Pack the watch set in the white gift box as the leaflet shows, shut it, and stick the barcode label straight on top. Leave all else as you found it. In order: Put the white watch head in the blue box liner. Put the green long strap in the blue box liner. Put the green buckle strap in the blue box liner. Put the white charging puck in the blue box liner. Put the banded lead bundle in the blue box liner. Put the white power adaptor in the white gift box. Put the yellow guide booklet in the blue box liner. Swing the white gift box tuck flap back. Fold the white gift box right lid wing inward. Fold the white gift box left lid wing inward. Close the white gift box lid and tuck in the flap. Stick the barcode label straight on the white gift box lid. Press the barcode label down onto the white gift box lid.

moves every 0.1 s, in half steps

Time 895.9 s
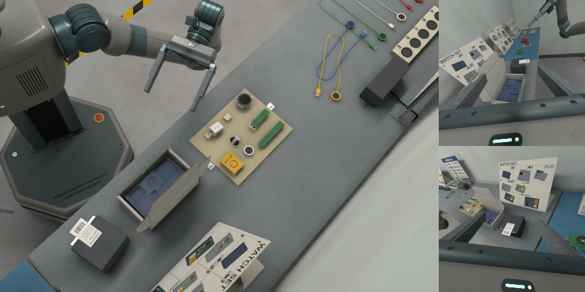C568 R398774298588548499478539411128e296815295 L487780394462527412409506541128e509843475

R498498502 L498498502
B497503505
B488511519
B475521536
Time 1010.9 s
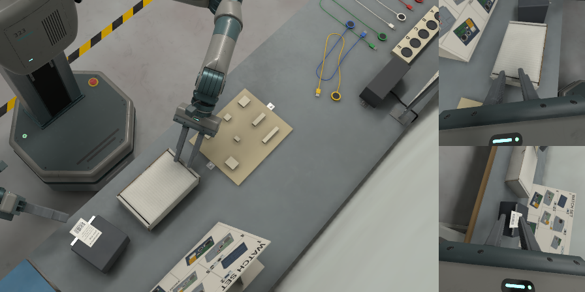C568 R418825323585552486546416470032e276786334 L498828367474574438408500539032e527789492

R508512497498500500488
R519524492
R527534486
R532532483
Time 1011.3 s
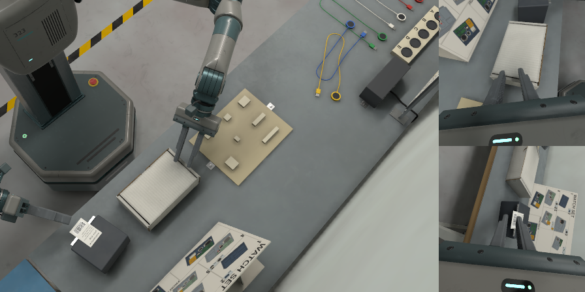C568 R419827322585551486546416471020e278790333 L498828367474574438408500539032e527789492

R530522483
R527512484
R523502486e527516484
R521500490e523512486
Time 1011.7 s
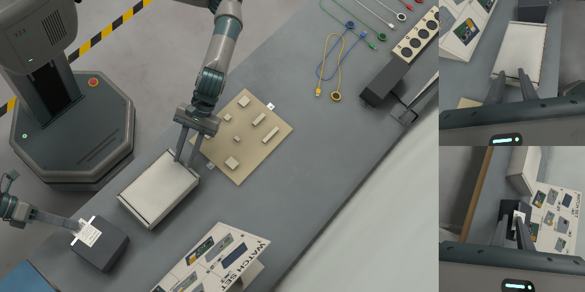C568 R425831318585551486546416471020e283795331 L498828367474574438408500539032e527789492

R515498493e515512491
R508498497e510512495
Re508508497
R502498500
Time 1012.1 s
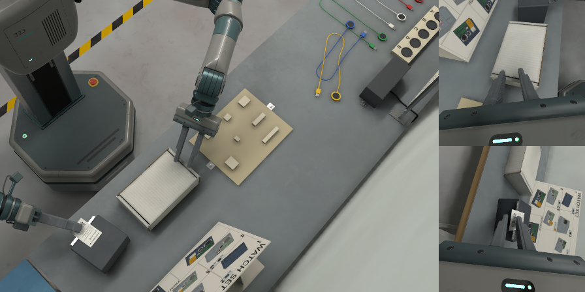C568 R427831317585551486546416471020e284796330 L498828367474574438408500539032e527788492

hold
hold
hold
R498498502500500500480 L500498502
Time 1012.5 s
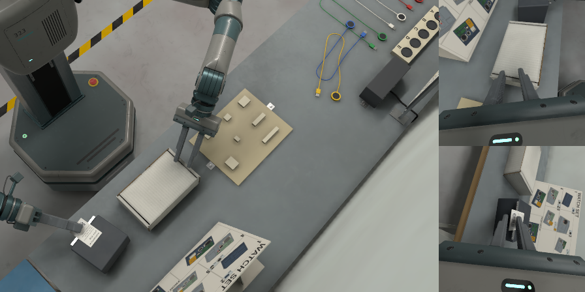C568 R427831317585551486546416471020e285796330 L498828367474574438408500539032e527789492

hold
R500504502
hold
hold
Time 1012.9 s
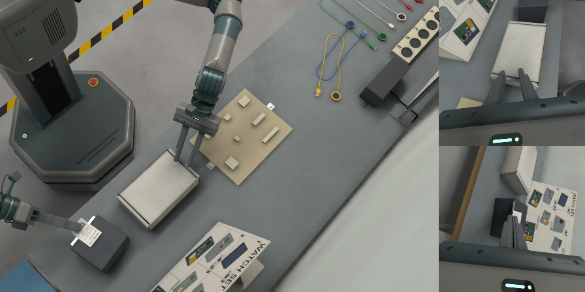C568 R427828317586549485544415472000e284795330 L498828367474574438408500539032e527789492

R500514502
R498510502
R498504502
R498498504
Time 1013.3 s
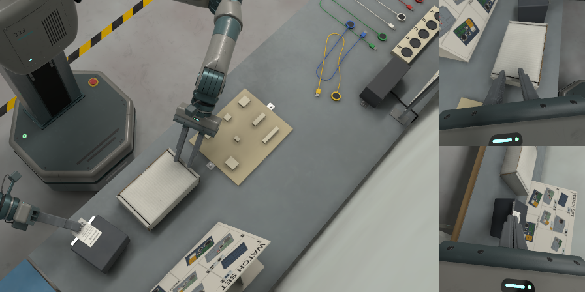C568 R427828317586549486544415471000e284795330 L498828367474574438408500539032e527789492

R496492504502500504500
R494484505
R489476509
R487470511
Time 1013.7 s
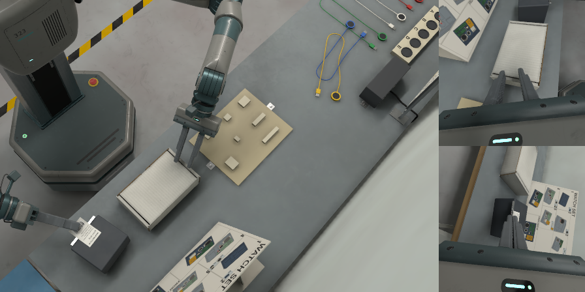C568 R426827317585551486546416471000e284794330 L498828367474574438408500539032e527789492

R481464516
R476454522
R473436534500502500500
R484426547
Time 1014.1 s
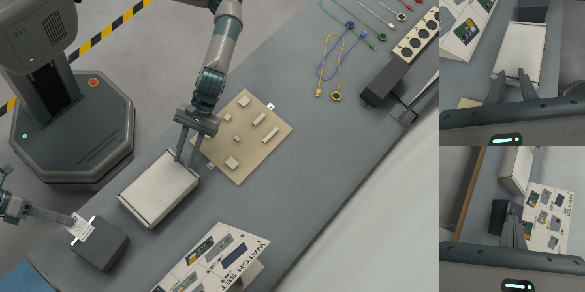C568 R423820320585551486546416471000e280790331 L498828367474574438408500539032e527789492

R525440556500504500500
R571464562500506500500
R609486562500510500500
R627496559500512500500e689596432
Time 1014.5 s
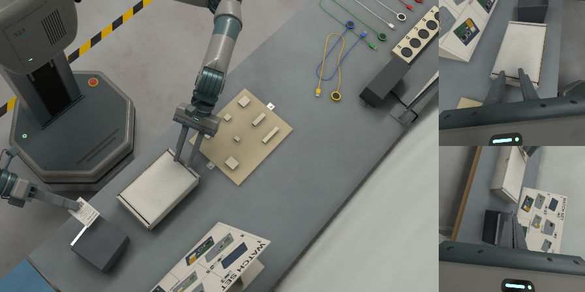C568 R428813328584551484545416469000e292796326 L498828367474574438408500539032e527789492

R629498561500512500500e702586445
R629498567500512498500
R626498569498512498500
R627500567498512498500
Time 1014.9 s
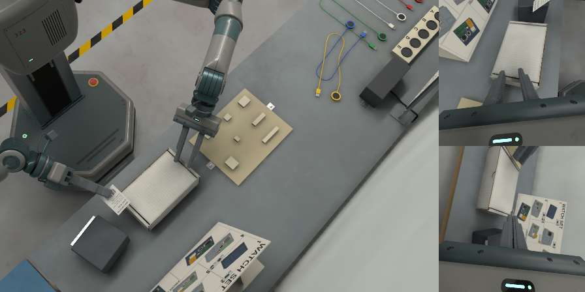C568 R451813339583551478543416466000e324810319 L498828367474574438408500539032e527788492

R627500565498512500500
R625504563500510500500
R610510556500510500500
R586520546
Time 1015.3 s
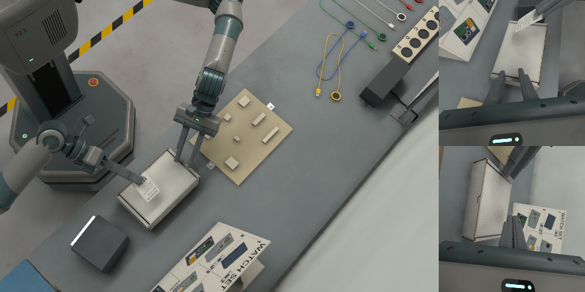C568 R471814349582551473541416464000e355816321 L498828367474574438408500539032e527788492

R554526529
R527526516
R509520507
R502514502
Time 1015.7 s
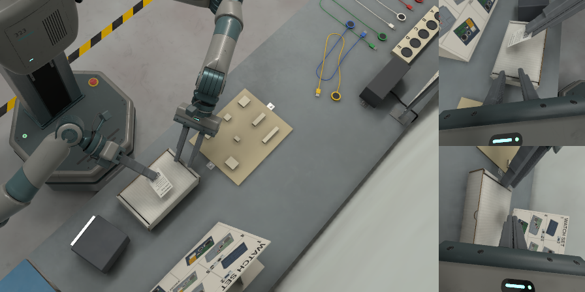C568 R478818353581551472540416463000e364820324 L498828367474574438408500539032e527788492

hold
hold
hold
R498498502500502500500
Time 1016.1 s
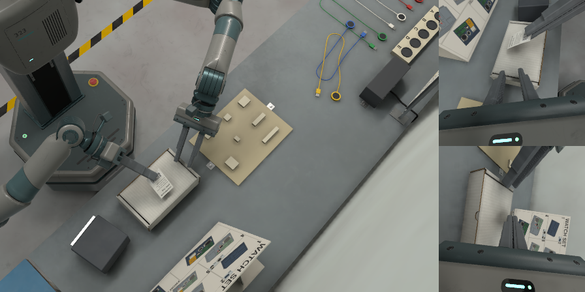C568 R479819353581551472540416463000e364821325 L498828367474574438408500539032e527788492

hold
hold
hold
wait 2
R496498500 L496498500
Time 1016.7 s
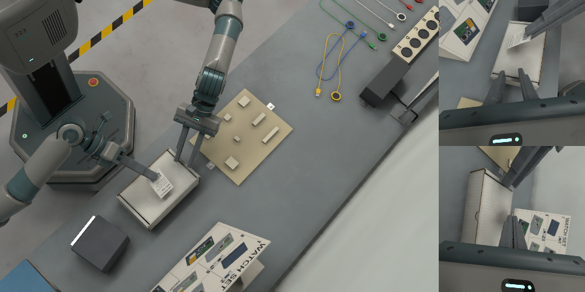C568 R479819353581551471540416463000e364821325 L498828367474574438408500539032e527788492

hold
hold
hold
hold
R498510502500496498500 L491498487500504500468
